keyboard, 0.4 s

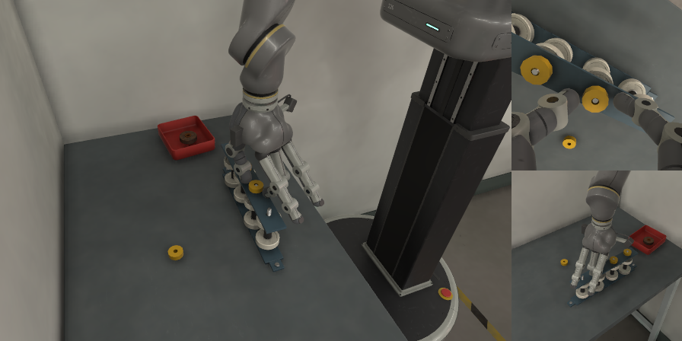R 15 506 583, 0 100 0, 73 0 -69, 37, tips 0 -31 176, 30 125 157, 0 29 178, -30 125 157. Base. Camera 629, 2 63 77, 100 -2 0

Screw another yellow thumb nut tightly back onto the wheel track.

> d1 w1 q48 x1
